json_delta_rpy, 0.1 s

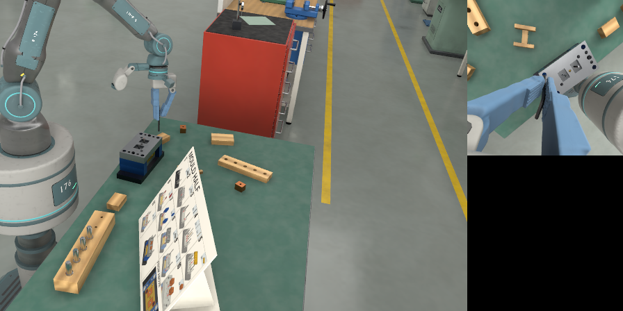R 402 226 176, 9 -18 -98, -81 -59 4, 4. Base. Camera 906 -1093 924, -14 83 -53, 97 23 11

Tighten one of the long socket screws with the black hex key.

{"arm": {"position": {"x": -2.6, "y": -1.2, "z": 1.6}, "rotation": {"roll": 1.1, "pitch": 0.6, "yaw": 8.1}, "grip": 0.00}}
